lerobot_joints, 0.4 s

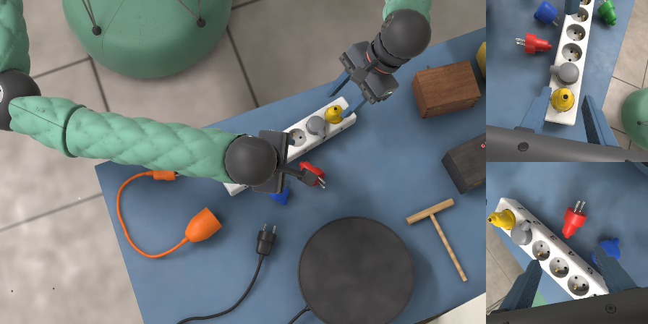R joints 82 17 -69 72 -86 91 -3, 909 76 899, -12 36 -92, 82 -48 -30, 68. L joints 54 37 -30 97 -94 96 -38, 840 223 901, 8 -59 -80, -99 -14 0, 40. Torso joints 498. Camera 1304 -104 2395, -28 7 -96, 39 92 -5
{"right_j1.pos": 81.7, "right_j2.pos": 16.5, "right_j3.pos": -69.4, "right_j4.pos": 71.8, "right_j5.pos": -85.6, "right_j6.pos": 90.9, "right_j7.pos": -2.8, "right_grip.pos": 62, "left_j1.pos": 53.5, "left_j2.pos": 37.5, "left_j3.pos": -30.3, "left_j4.pos": 96.6, "left_j5.pos": -93.8, "left_j6.pos": 96.4, "left_j7.pos": -38.2, "left_grip.pos": 37, "t1.pos": 498.2}

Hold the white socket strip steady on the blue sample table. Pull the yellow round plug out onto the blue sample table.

{"right_j1.pos": 78.5, "right_j2.pos": 18.8, "right_j3.pos": -66.6, "right_j4.pos": 79.2, "right_j5.pos": -86.0, "right_j6.pos": 84.9, "right_j7.pos": -16.3, "right_grip.pos": 62, "left_j1.pos": 53.6, "left_j2.pos": 37.6, "left_j3.pos": -30.3, "left_j4.pos": 96.4, "left_j5.pos": -93.6, "left_j6.pos": 96.5, "left_j7.pos": -38.4, "left_grip.pos": 37, "t1.pos": 498.1}
